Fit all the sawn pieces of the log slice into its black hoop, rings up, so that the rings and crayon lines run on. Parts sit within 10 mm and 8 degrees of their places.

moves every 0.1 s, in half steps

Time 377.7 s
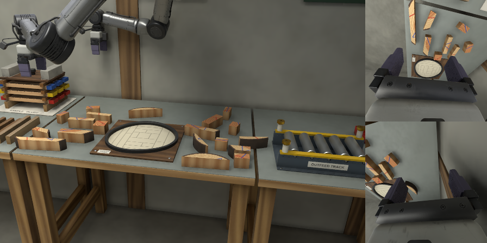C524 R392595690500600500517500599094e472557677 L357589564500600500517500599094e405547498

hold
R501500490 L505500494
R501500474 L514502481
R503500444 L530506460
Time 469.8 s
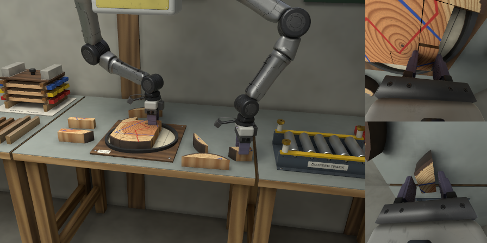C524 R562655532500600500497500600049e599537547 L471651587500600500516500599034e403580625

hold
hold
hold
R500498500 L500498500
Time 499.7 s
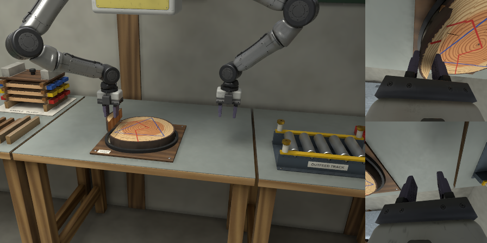C524 R549629558500600500599500484046e599523531 L428638574500600500599500483030e368555532

L501500499500500500500
hold
L500502500
L500516500
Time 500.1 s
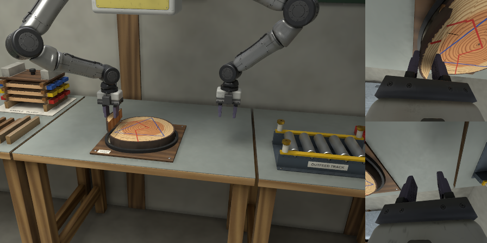C524 R549629558500600500599500484046e599523531 L428639573500600500599500483030e368555532

L499532499e502512513
L503536500e505516515
L504532501
L506526500
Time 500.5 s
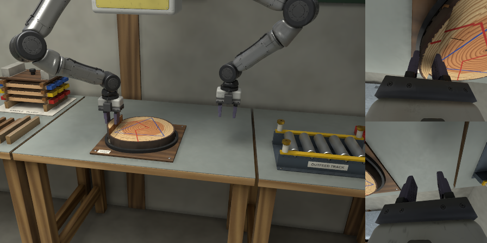C524 R549629558500600500599500484046e598523531 L428646573500600500599500483030e369558534

L504520498
L501518499
L500516500
L500514500
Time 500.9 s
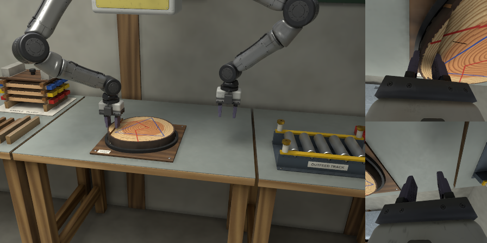C524 R549629558500600500599500484046e598523531 L428650573500600500599500483030e371560535

L500510500
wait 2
L501502501500500500510
L501502501500500500507
hold
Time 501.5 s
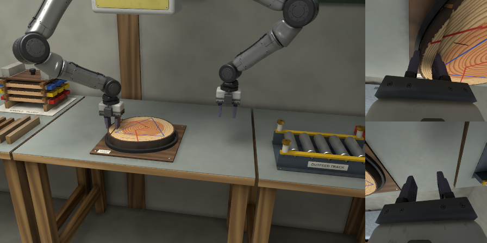C524 R549629558500600500599500484046e598523531 L428651573500600500599500483030e371560536

hold
hold
L500502500
L500500500
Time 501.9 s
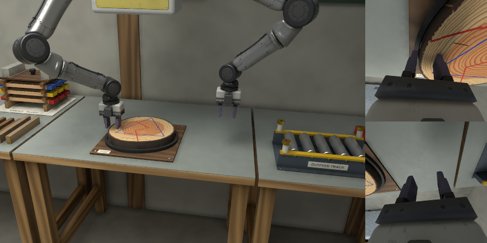C524 R549629558500600500599500484046e598523531 L429651573500600500599499483037e371560536

L500486500
L499462499
L488398495500502500500
L477346487500504500500e444430463
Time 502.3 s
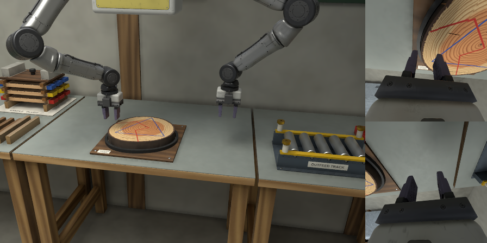C524 R549629558500600500599500484046e598523531 L427635572501600500598499482037e368556533

L458362478501508501500e419430489
L443410473501512501500e393446536
L430452467500516500500e378454573
L424478462500518500500e385456590
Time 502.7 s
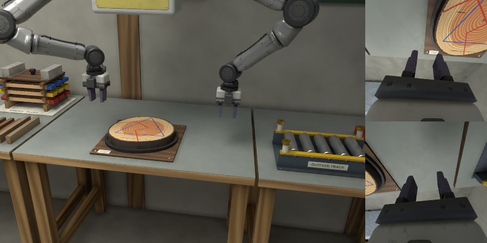C524 R549629558500600500599500484046e599523531 L414618566500600500596500473037e346542538

L430492464500516500500e406462590
L442498472499512501500e432472579
L461500481499508501500e459482555
L478500488e478490531
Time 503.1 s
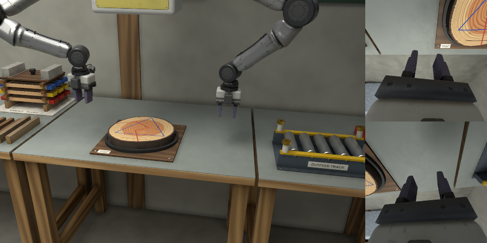C524 R549629558500600500599501484046e598523531 L403617561500600500594500465037e330536554

L490502493499502499500
hold
L500500500
hold
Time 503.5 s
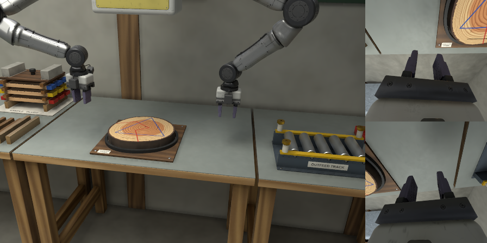C524 R549629558500600500599500484046e598523531 L402617560500600500593500465037e329535556

hold
hold
hold
hold
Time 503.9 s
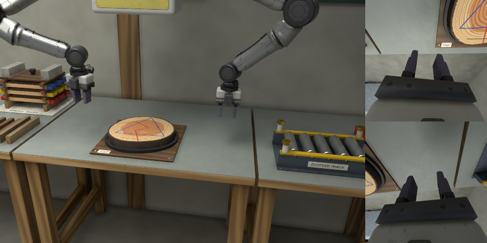C524 R549629558500600500599500484046e598523531 L402617560500600500593500465037e329535556

hold
hold
hold
hold
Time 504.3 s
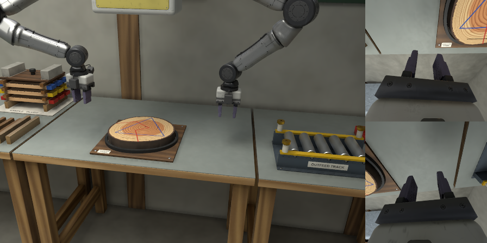C524 R549629558500600500599500484046e598523531 L403617560500600500593500465037e329535556

done
